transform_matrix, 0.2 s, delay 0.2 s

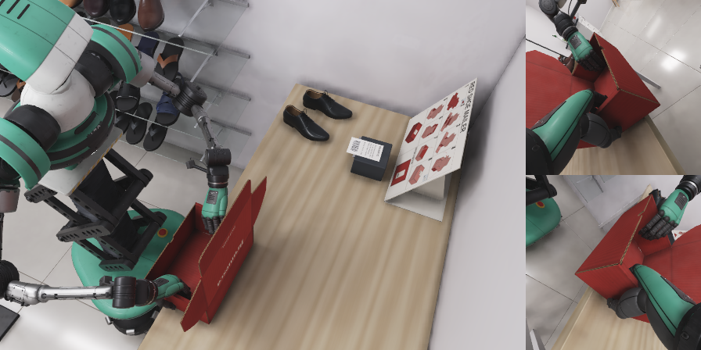R 480 -265 806, 30 -15 -94, 8 99 -14, 3, tips 13 41 123, 20 59 123, 4 59 124, -13 59 121, -27 58 109. L 489 3 826, 30 -1 -95, -1 100 -1, 22, tips 16 -33 123, 21 -70 125, 4 -70 126, -12 -71 121, -27 -66 110. Base. Camera 864 -555 1952, -23 56 -80, 92 40 1
right matrix: -0.951 0.076 0.299 0.480 0.031 0.988 -0.154 -0.265 -0.307 -0.137 -0.942 0.806; gripper: 0.003; thumb: 0.013 0.041 0.123; index: 0.020 0.059 0.123; middle: 0.004 0.059 0.124; ring: -0.013 0.059 0.121; little: -0.027 0.058 0.109
left matrix: -0.953 -0.013 0.303 0.489 -0.016 1.000 -0.006 0.003 -0.303 -0.011 -0.953 0.826; gripper: 0.022; thumb: 0.016 -0.033 0.123; index: 0.021 -0.070 0.125; middle: 0.004 -0.070 0.126; ring: -0.012 -0.071 0.121; little: -0.027 -0.066 0.110
base: 0.000 0.000 0.000

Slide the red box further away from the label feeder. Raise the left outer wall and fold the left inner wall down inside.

right matrix: -0.953 0.084 0.291 0.479 0.033 0.984 -0.174 -0.268 -0.301 -0.156 -0.941 0.788; gripper: 0.000; thumb: 0.020 0.073 0.105; index: 0.021 0.046 0.119; middle: 0.004 0.049 0.120; ring: -0.012 0.057 0.120; little: -0.027 0.057 0.108
left matrix: -0.953 -0.014 0.303 0.491 -0.014 1.000 0.003 0.012 -0.303 -0.001 -0.953 0.825; gripper: 0.006; thumb: 0.017 -0.052 0.116; index: 0.020 -0.056 0.121; middle: 0.004 -0.057 0.121; ring: -0.012 -0.067 0.121; little: -0.027 -0.064 0.109
